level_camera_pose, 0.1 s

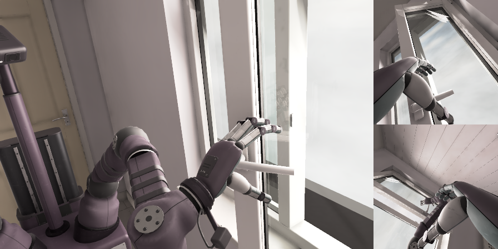R -463 179 437, 82 -6 57, 57 -2 -82, 114, tips 15 -24 137, 21 109 141, 4 109 141, -13 110 136, -28 111 118. L 127 264 475, 82 34 46, -22 93 -30, 114, tips 16 25 137, 21 -109 141, 4 -109 140, -12 -110 136, -28 -111 118. Camera 1607, -4 33 94, 99 13 0
R384545359582494557557498418114t500500500i500500500m500500500r500500500l500500500 L532566369582534546478593470114t500500500i500500500m500500500r500500500l500500500

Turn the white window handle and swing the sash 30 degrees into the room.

L523562364582534546478593470114
